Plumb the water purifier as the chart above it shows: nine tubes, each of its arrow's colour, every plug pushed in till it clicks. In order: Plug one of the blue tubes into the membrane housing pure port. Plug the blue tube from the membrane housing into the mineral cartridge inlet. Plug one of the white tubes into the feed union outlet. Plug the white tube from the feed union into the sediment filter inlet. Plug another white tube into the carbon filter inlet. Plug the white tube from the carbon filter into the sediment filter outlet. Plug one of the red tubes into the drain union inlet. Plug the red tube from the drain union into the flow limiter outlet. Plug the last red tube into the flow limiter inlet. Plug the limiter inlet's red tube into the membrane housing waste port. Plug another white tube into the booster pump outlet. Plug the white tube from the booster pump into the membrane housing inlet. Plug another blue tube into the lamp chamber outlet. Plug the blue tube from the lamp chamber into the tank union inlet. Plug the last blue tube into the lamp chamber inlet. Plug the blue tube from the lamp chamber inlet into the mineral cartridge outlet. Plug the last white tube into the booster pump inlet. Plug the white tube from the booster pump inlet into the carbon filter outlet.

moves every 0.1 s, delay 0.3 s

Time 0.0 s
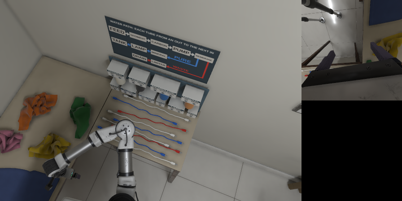C565 R383832295501600500403501523110e462772339

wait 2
R500497501498502500500
R499493502496505499500
R498489503494507498500
R497484504491510498500e505497499
R496478504487513498500e508495498
R496470505484515498500e509496498
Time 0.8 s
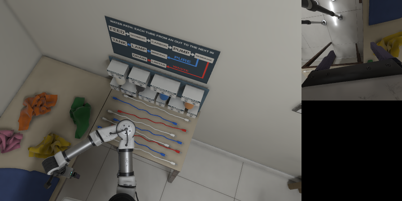C565 R383830295502600496404503528110e462773339

R495463506481516498500e509496498
R493455508479517498500e509495498
R493446509476518500500e511497498
R493435512473518502500e513497498
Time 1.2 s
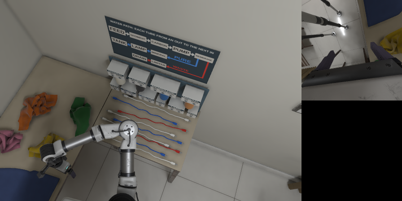C565 R381817298502596472413515547110e466771338

R495425515470517504500e514496497
R499416520468515506500e514496497
R505407525467514509500e514497497
R513400531466512512500e515496496
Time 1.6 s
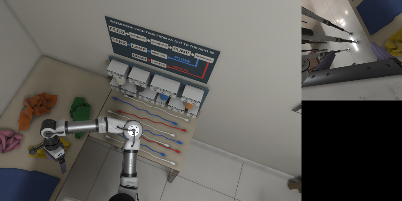C565 R378790303488578439427535558110e472769337

R524395536466510514500e516495495
R535393540467507517500e515496495
R548395543469505520500e515496495
R561401545471503522500e515497495
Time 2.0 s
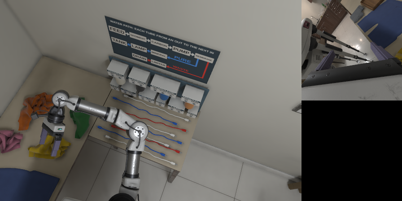C565 R381754314468544416430549552110e476767336

R572408544474501524500e514497495
R581418541477500525500e513498496
R586430537480499525500e514498495
R588443533483498525500e513498495
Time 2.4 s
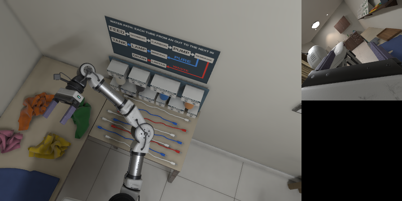C565 R403711332456494410419547536110e483765333

R587454527487497524500e509498496
R582466521490497521500e508499497
R573475516492497519500e507499497
R562483512493497516500e508499497
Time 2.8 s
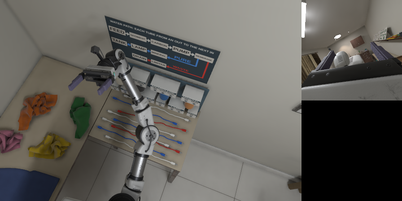C565 R439683348467456416406523525110e488763331

R549489509495498513500e506500497
R535494505497499509500e505500499
R520497503499499506500e501500499
hold
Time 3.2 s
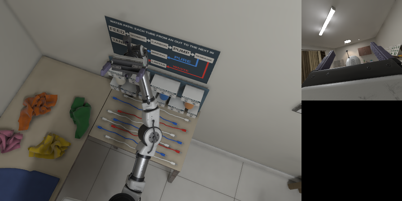C565 R471672355484440422402499521110e492762329

hold
R499500500
hold
hold
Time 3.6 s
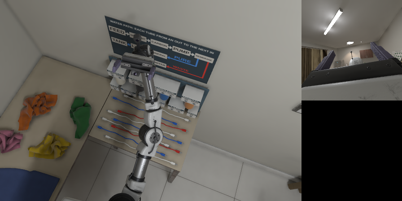C565 R476672355488438422402494520110e492762329

R499499499500499500500
R498498498500497501500
R495497496500494503500
R492495494501491504500
R490492491501488505500
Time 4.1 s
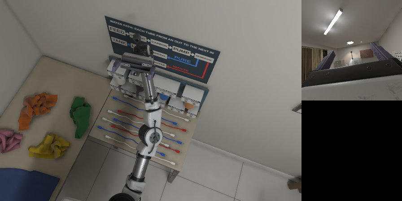C565 R476671355489438422402494519110e491762329

R489490489501485507500
R488490487501482508500e478505508
R489490485501478509500e473506510
R491490484501475510500e470506509
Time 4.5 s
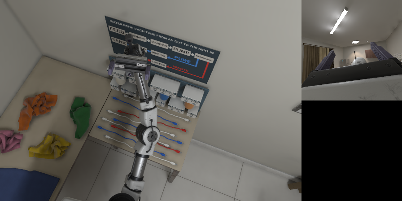C565 R473669352505439421401487504110e486762331

R493489482501473511500e467505508
R497490482501471512500e463505507
R501493484501469512500e460506506
R506496487501467512500e458507504
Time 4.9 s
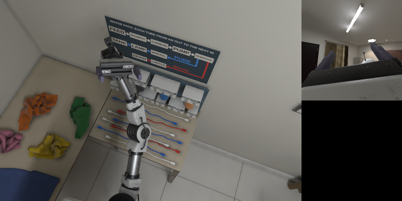C565 R469665346534442426406476476110e477764334

R510500490501466513500e455508502
R514504495502465513500e452508499
R517509500503465513500e450509496
R519516507503465514500e448510492
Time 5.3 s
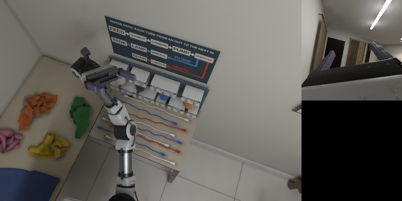C565 R470661339577455454437460434110e456767337

R520523514503465514500e448510489
R519530520503466514500e449511486
R516537526503467515500e449511482
R512545531503468516500e448511477
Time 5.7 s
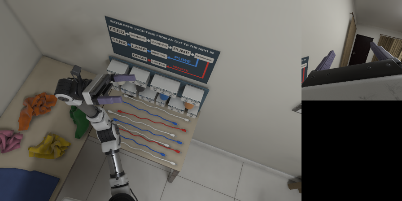C565 R476665339595471494480455413110e439770335

R507552535503471516500e450512474
R502558537502474516500e452513471
R497564537501476516500e455512468
R491568534501478516500e458514466
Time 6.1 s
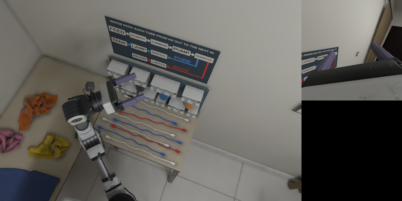C565 R484680349591491540534461414110e418775327

R486572531500481515500e461513463
R482573527499484515500e464512461
R479574522498486514500e468512461
R477573516497488512500e472512461
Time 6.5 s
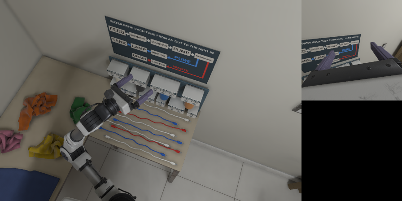C565 R483707365571509570570475433110e398781314

R477570510496490511500e476512463
R478567504495492509500e481510465
R480562500495494508500e483510466
R481556497495495507500e484509466
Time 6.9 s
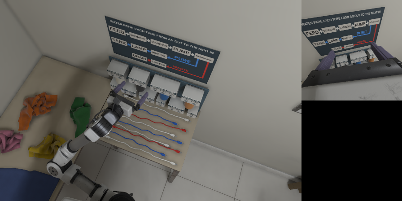C565 R473742375549524584587491452110e382788294

R483550494496496505500e489506469
R487544492496497504500e491506473
R490537492496498503500e493506478
R492529492497499502500e496504482
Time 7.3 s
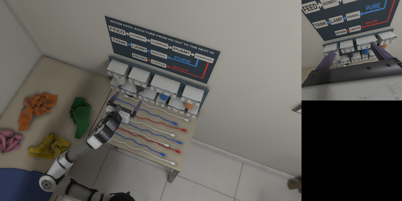C565 R466765375539533586591497460110e377791283

R493522493497499502500e496503485
R495515495e499501491
R499508498
R500503499
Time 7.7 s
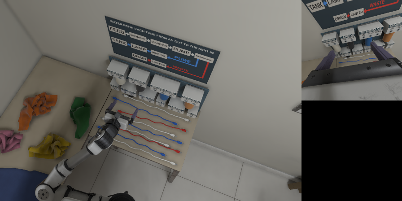C565 R461782371534539585593500463110e373794271

hold
hold
hold
B498497500
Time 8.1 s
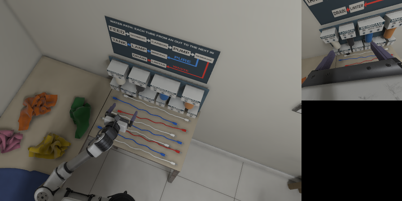C565 R460786370534540585593500463110e373795270

B492489500
B486480500
B483476500
B485479500
B492488500
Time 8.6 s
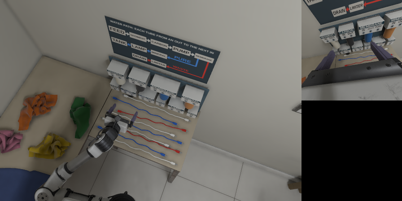C565 R461786369534541585593500463110e375795268

R498501502
hold
hold
hold
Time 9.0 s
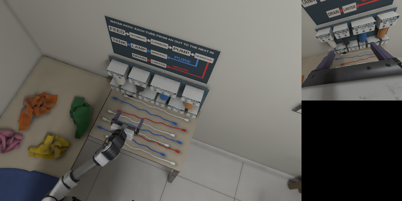C565 R469785361534540585593500463110e382795260

hold
hold
hold
R500503500e500503500
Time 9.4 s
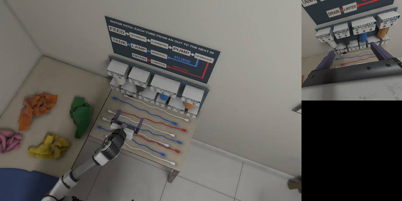C565 R468785362534540585593500463110e381795261

R500510500e500510500
R500518500e500518500
R500524500e500523499
R500528500e500526499
R500526500e500525499
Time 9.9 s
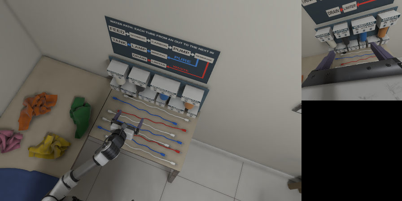C565 R468787361534540585593500463110e381797261

R500523500e500523500
R500520500e500520500
R500515500e501517502
hold
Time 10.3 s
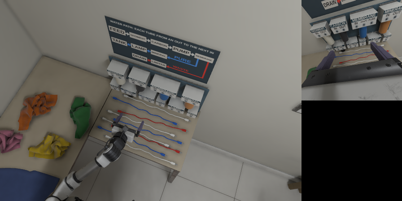C565 R468800361534540585593500463110e381810260

hold
hold
hold
hold
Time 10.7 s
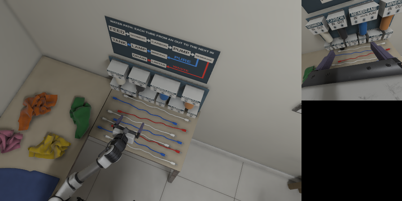C565 R468805362534541585593500463110e381814261

R499505504500499500460
R497510509499497500460
R493518517498493501460
R489525524497488501500
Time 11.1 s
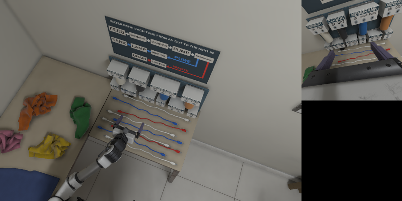C565 R468805362533540585593500463110e381814261

R486532529495485501500
R485536532494483501460
R484537534494482501460
R484537534493481501461e513499534
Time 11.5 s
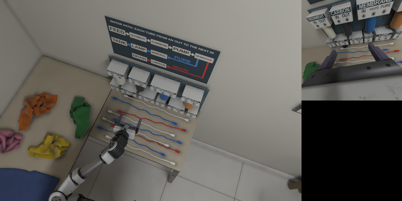C565 R464813370522544587597500475091e382815266

R484537533493481500500e515499534
R484536532493481500500
R484536532493482499500
R484537532493482499500
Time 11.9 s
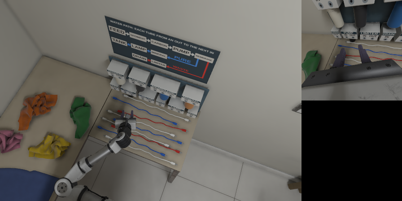C565 R457831386496554584600499505030e388816282

R485537531494481499500
R486536531494481498500
R486537530494482497500
R486538530494482497500
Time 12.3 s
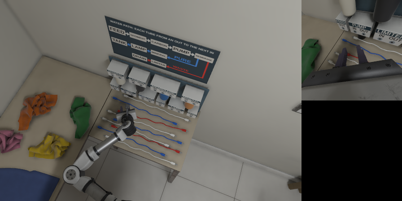C565 R450846400476562575595499531030e397819296

R488535528495484498500
R491530524497487498500
R494521517499491499500
R497514511499495499500
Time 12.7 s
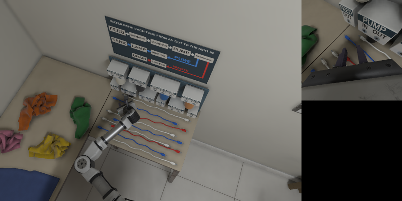C565 R444862412461569561584499555030e408825309

R499507505
hold
hold
hold
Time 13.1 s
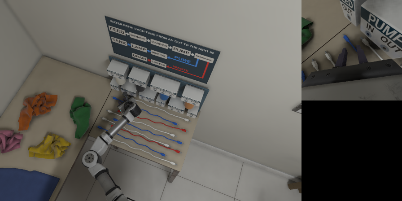C565 R443868418457571556579499562030e413828313

R498501503
R495503506500501500500
R491507510500502500500
R487511513500504500500
R486515513500504500500
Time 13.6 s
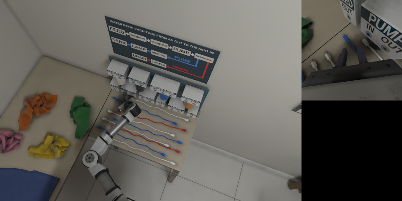C565 R442869418457571556579499562030e413828313

R488516511500503500500
R493513508
R497509504
R499505501
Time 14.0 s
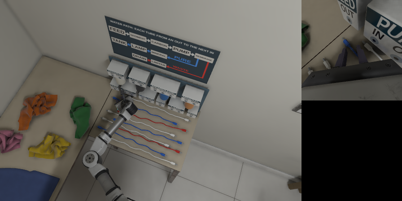C565 R437873423459571558581499558030e413830313

hold
hold
R500501500500500500470
hold
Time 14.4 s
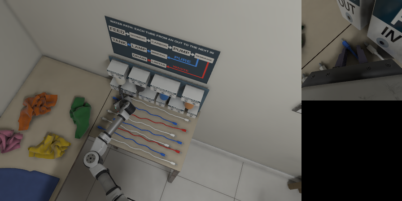C565 R435877425460570558582499557030e414832313

hold
hold
hold
hold
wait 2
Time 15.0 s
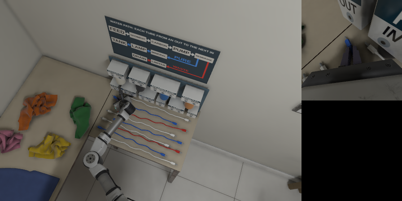C565 R435877425460571558582499557005e413832313

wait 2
R501497498500501500500
R501492495500503500500
R503481489500504500500
R509472484500506500500
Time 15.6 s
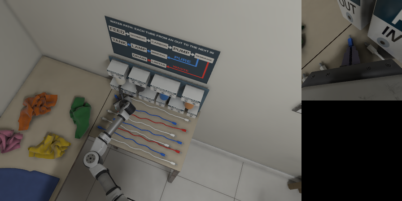C565 R435877425460570558582499557005e414832313

R517465480500508500500e484480488
R524462478500510500500
R529461476500511500500
R532463476500511500500
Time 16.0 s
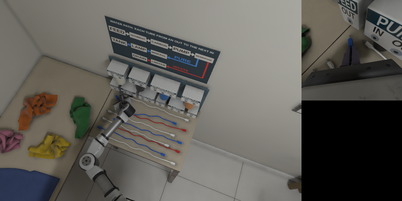C565 R440866418465570562587499549005e408827308

R535465477500512500500
R537465477500512501500
R538467477501512501500
R540468477501513500500
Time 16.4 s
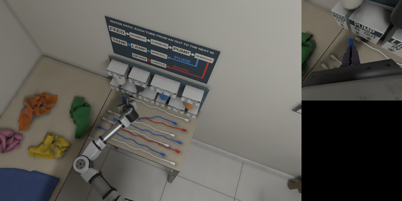C565 R453850408476570568594499534005e404819305

R541470477500514499500
R542471477500514500500
R543472478500514500500
R544473478500514500500
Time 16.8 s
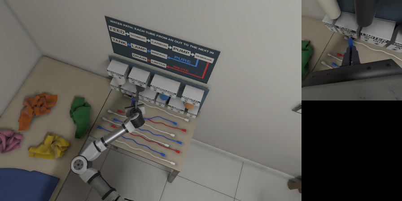C565 R467838400487569571598500518005e403814305

R545474479500515500500
R545474480501515500500
R547474482501516499500
R547476485500516499500
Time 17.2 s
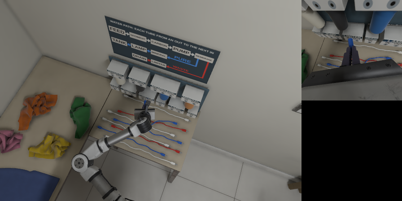C565 R486827390502569573600500497005e406808307

R543480492500515500500
R536485500501513500500
R524491506501509500500
R513496508500506499500
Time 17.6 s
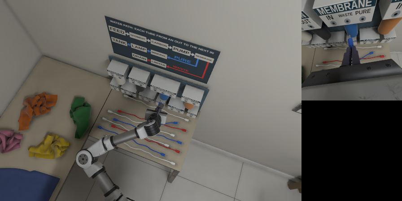C565 R508815383520568570596500472005e414803313

R505499506
hold
hold
hold
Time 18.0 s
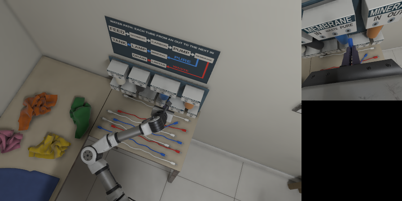C565 R515813385528568568593500463005e418803316

hold
hold
R500500503
R500500507500500501500
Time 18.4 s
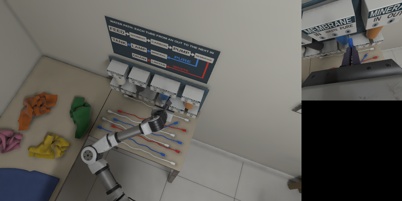C565 R515813385528568568593499463005e418803316

R502500509
R503500509
R504500509
R504500510
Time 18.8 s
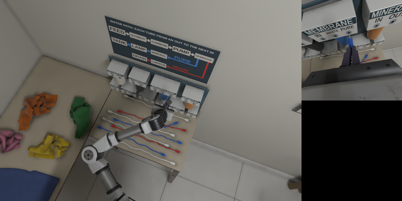C565 R515813387527568568593500463005e419802316

R504500510
R504500512
R505501513
R505500513
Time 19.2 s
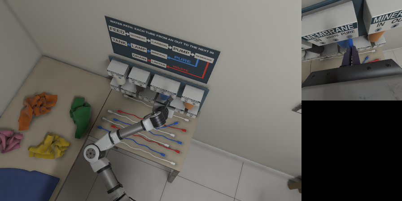C565 R516813391527568568593500463005e422802318

R504501513
R503501510
R503502510
hold
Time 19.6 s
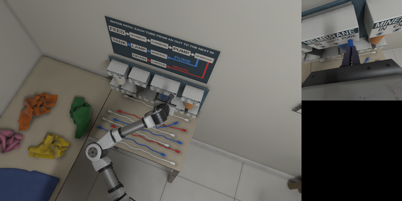C565 R517812394527569567593500463005e424802320

hold
R501502503
R499502497502500499515
R499501497
hold
R500501501
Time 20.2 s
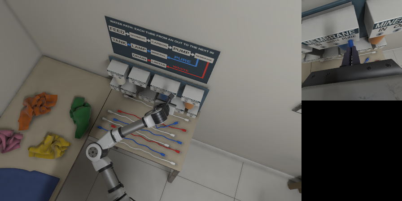C565 R517812394527569567593500463005e424802320

hold
hold
R500499499500500500513
R500497496
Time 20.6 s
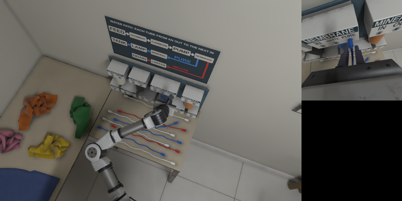C565 R517813393527568568593500463020e423802319

R502496492500501500500
R510502487
R520510483
R526522481
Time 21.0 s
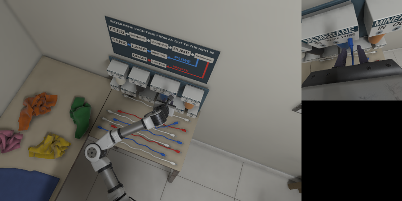C565 R517812392527568568593500463033e423802319

R528533479
R525541478498501500500
R518546479498502500500
R509546479499503500500
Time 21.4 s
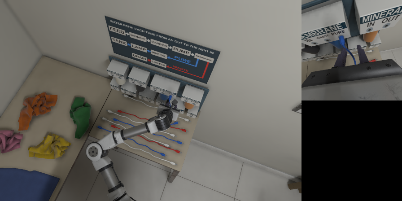C565 R523816387527568568593501462033e425802320

R502546479499503500500
R494546481499505500500
R487545482499507500500
R481544486499508501500e470525481
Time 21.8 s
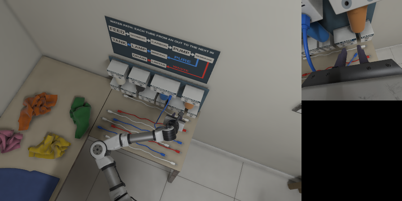C565 R532837376529569566591500460033e426812322

R478541491499509501500e470520478
R480536498499509500500
R485530504499508500500
R493520507500505500500
